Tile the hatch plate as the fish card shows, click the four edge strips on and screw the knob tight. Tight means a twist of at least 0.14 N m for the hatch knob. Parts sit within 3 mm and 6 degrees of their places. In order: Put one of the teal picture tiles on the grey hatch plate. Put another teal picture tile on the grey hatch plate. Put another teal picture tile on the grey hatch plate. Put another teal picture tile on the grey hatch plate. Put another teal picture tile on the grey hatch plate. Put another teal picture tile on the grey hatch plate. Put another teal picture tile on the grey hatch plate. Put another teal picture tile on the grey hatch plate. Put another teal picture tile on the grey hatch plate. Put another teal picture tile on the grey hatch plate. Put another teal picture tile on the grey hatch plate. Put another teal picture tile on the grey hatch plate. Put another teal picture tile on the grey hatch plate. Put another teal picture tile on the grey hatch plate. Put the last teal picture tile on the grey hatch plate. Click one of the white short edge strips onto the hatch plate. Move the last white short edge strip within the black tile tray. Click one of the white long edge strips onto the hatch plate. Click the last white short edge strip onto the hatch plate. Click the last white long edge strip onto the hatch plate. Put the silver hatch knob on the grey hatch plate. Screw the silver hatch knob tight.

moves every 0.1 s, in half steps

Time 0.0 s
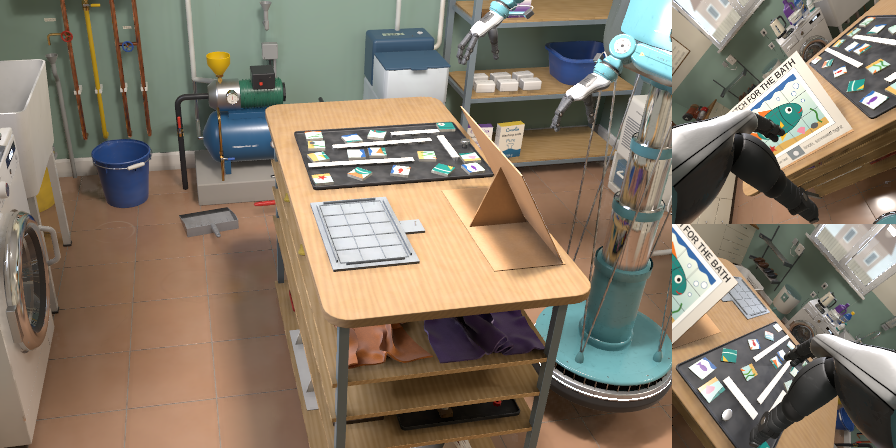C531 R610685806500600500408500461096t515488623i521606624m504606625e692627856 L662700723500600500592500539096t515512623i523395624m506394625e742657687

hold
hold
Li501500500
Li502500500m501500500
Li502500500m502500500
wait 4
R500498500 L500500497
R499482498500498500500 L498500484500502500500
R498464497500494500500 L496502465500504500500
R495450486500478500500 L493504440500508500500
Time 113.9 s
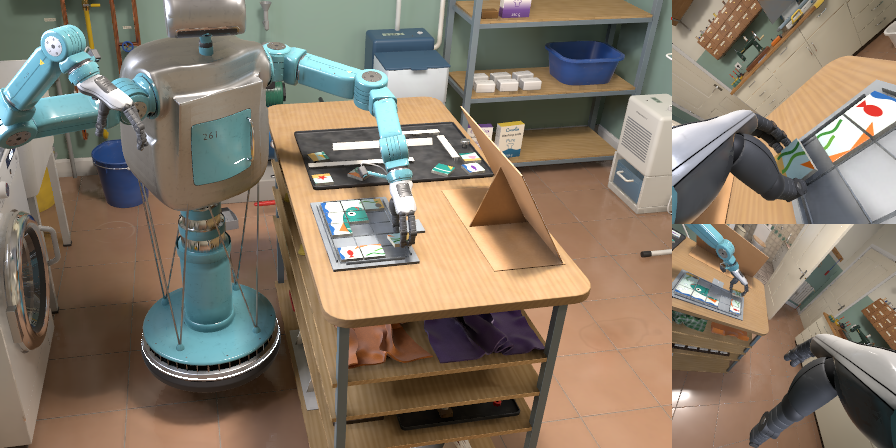C531 R384672625500600500590500457096t515488623i521606624m504606625e315675649 L542751653503599490474510596050t515487624i524422626m506422625e525691752

L472512479497520500500
L488508491
L498502497500504500500
L500500500
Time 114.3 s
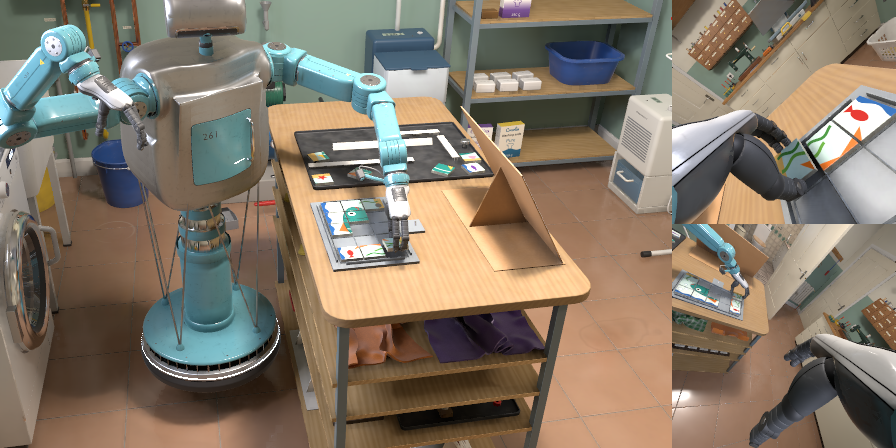C531 R384672625500600500590500457096t515488623i521606624m504606625e315675649 L540752651502599489480511597050t515487624i524422626m506422625e524693750

hold
hold
L500508503500498500500
L498514504500496500500
L498516504
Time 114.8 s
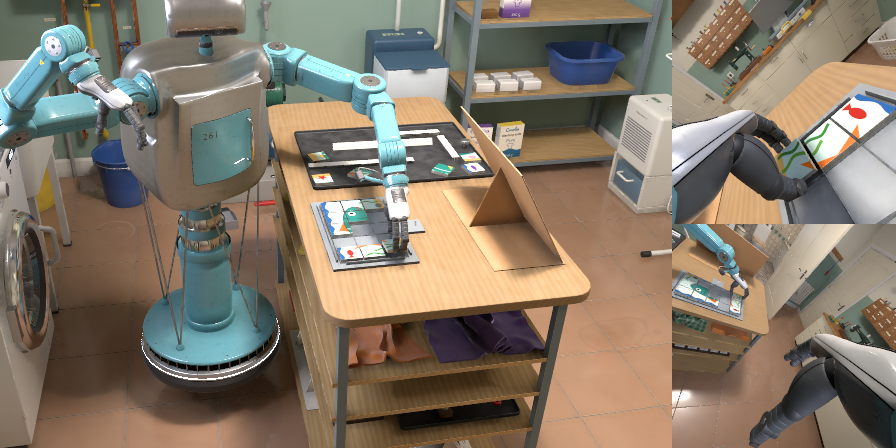C531 R384672625500600500590500457096t515488623i521606624m504606625e315675649 L539754651502599489479511597050t515487624i524422626m506422625e524694750

L498514501
hold
hold
hold
L500502500t500492499i499505499m500504499
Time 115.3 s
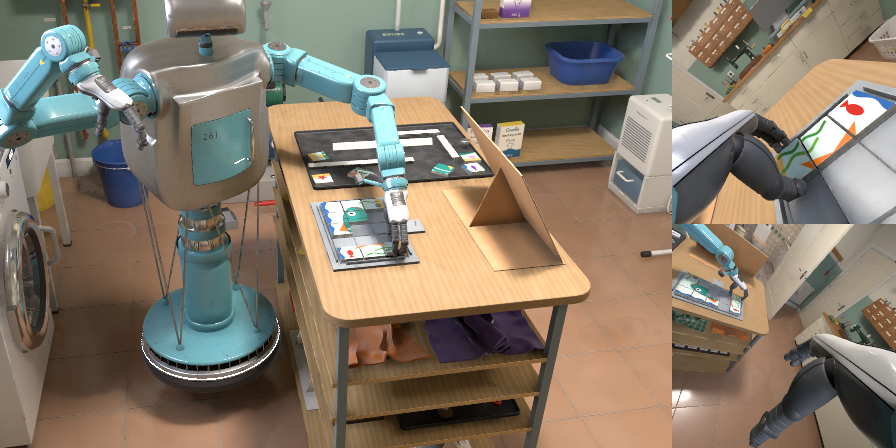C531 R384672625500600500590500457096t515488623i521606624m504606625e315675649 L539755652502599489479511597050t515487624i524422626m506422625e524695750

Lt500497500i500502500m500501500
Lt500501500i500499500m500499500
L501502502t500501500i500499500m500499500
L501498502t500502500i500498500m500498500
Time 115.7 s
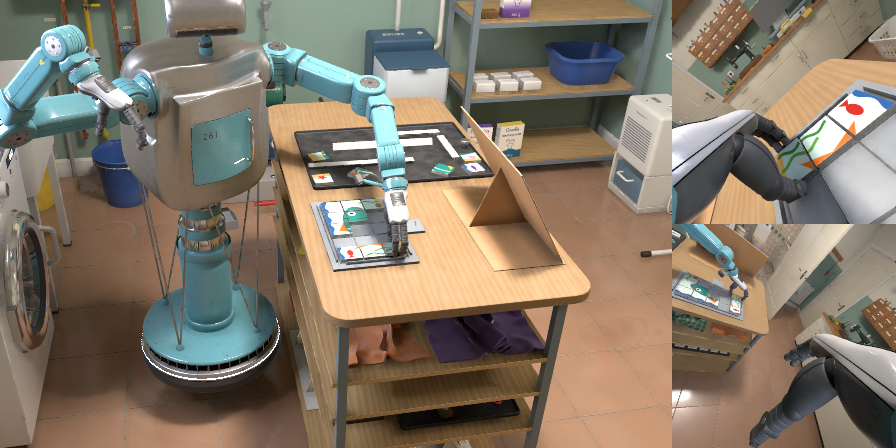C531 R384672625500600500590500457096t515488623i521606624m504606625e315675649 L539756651502599489479511597053t514488624i524421626m506420625e524695750

L501494502t500503500i500498500m500498500
L500486500t500506500i500493500m500494500
L501478504t500510500i500489500m500489500e506482505
L511476522500496500500t501507500m500491500
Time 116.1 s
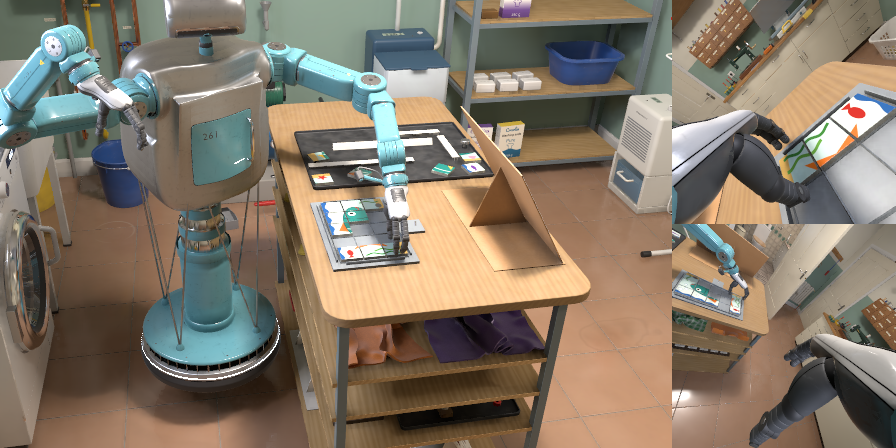C531 R384672625500600500590500457096t515488623i521606624m504606625e315675649 L539753652502599489479511597066t514495625i524413626m507414625e524693751

L524476545503490500500
L538480574503482500500
L547484595503478500500
L550490610504476502500e526480598
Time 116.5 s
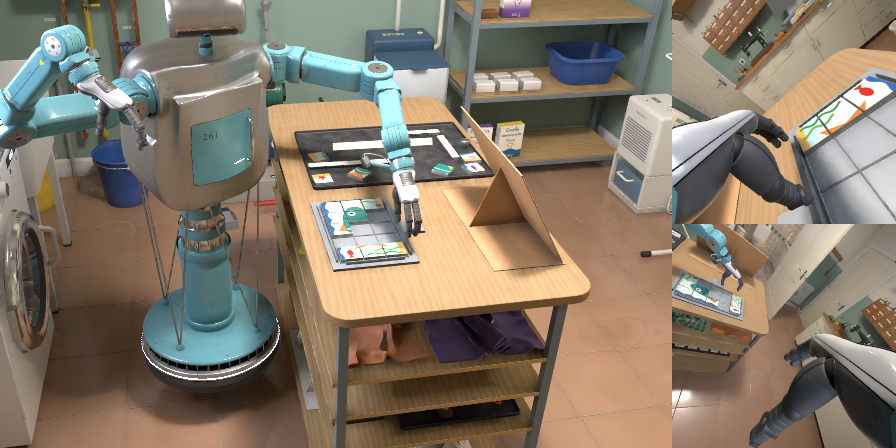C531 R384672625500600500590500457096t515488623i521606624m504606625e315675649 L548749669504600491466509594074t515498624i524409626m507409625e530689764

L551492614504476502500e519482598
L552492616504476502500t500499500e512486599
L551496617504476502500e503492600
L548498617504476502500e496494598
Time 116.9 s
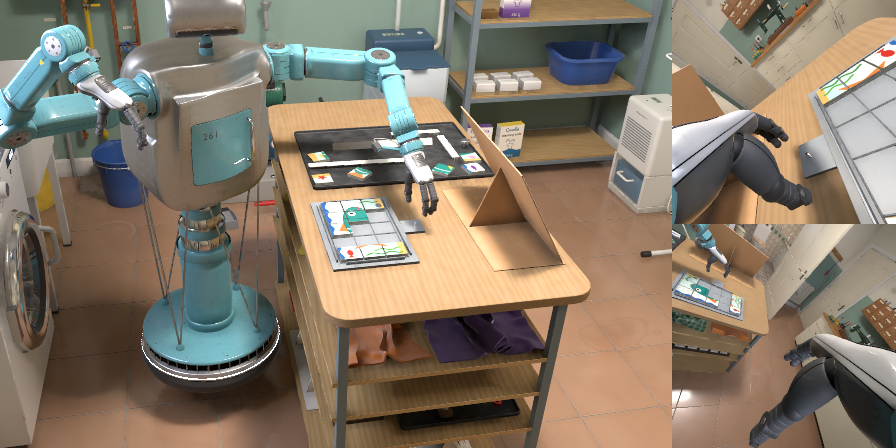C531 R384672625500600500590500457096t515488623i521606624m504606625e315676649 L559747693504600494450507586074t515498624i524409626m507409625e533686785

L548498617502476503500e491494592
L546500618504476502500e486494588
L546500618504476502500
L545502616504476502500
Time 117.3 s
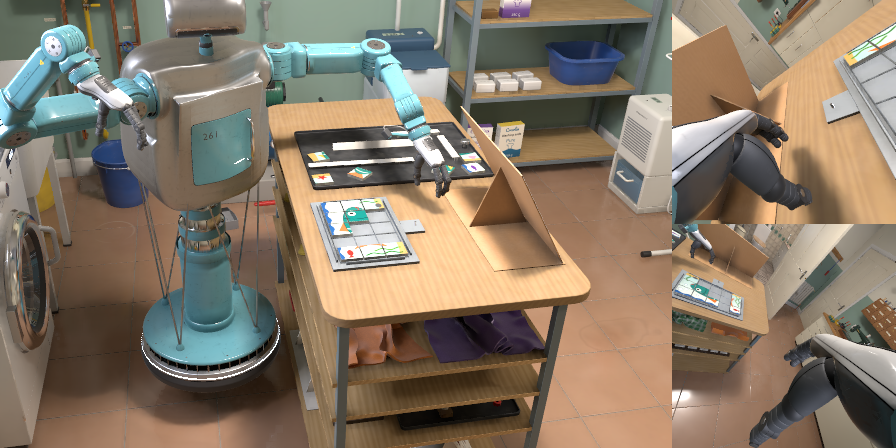C531 R384672625500600500590500457096t515488623i521606624m504606625e315675649 L568747718503600496435505576074t515498624i524409626m507409625e530685804

L543504618502476503500
L545506619502476503500
L543506620502476503500
L540510620504476502500
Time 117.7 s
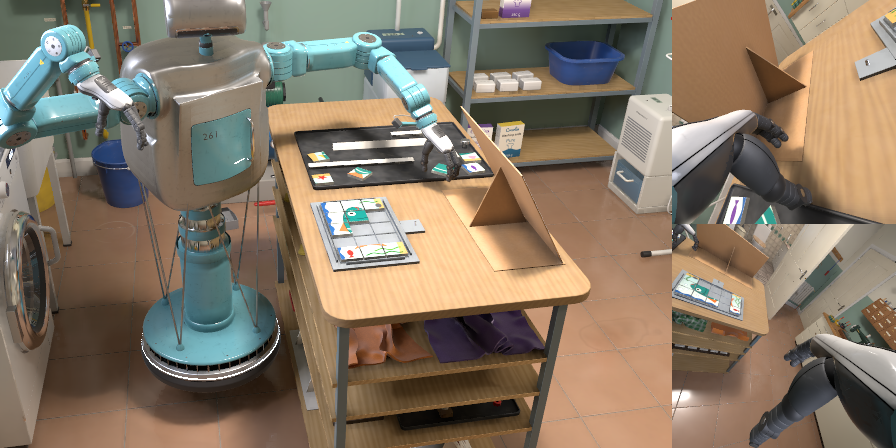C531 R384672625500600500590500457096t515488623i521606624m504606625e315675649 L577748743502600498423502564074t515498624i524409626m507409625e523685820

L538512617504476502500
L534512602501480502500
L529514581501484502500
L518516554501490502500
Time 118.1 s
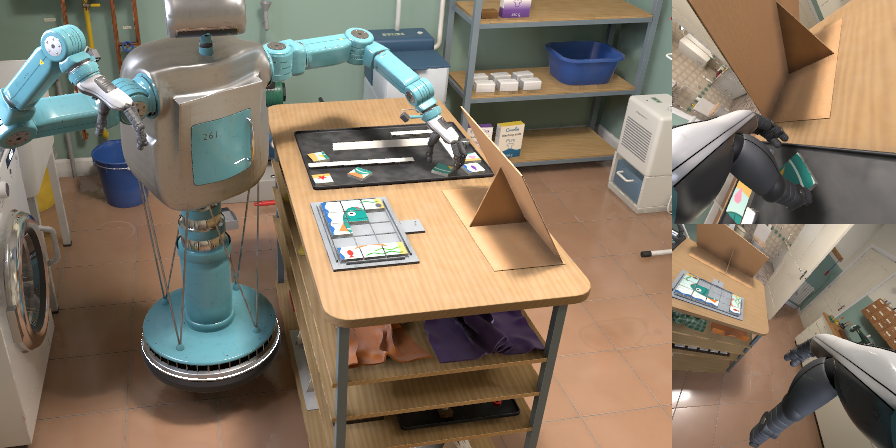C531 R384672625500600500590500457096t515488623i521606624m504606625e315675649 L584751763500600500415501553074t515498624i524409626m507409625e517685829

L510516533501494502500
L505510516
hold
hold
hold
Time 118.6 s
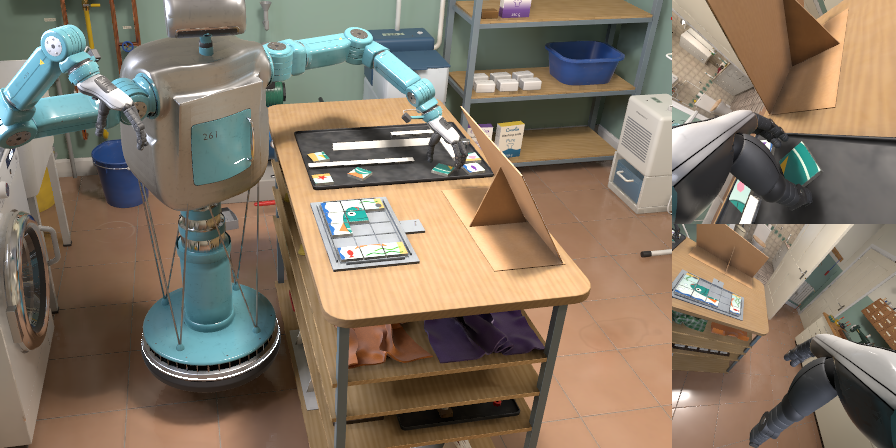C531 R384672625500600500590500457096t515488623i521606624m504606625e315675649 L585753766500600500414500552074t515498624i524409626m507409625e517685830

L499512498t500494500i500504500m500506500
L499524498499500498500t500489500i500510500m500511500
L500528500t500488500i500511500m500512500
L500522500t500490500i500511500m500505500
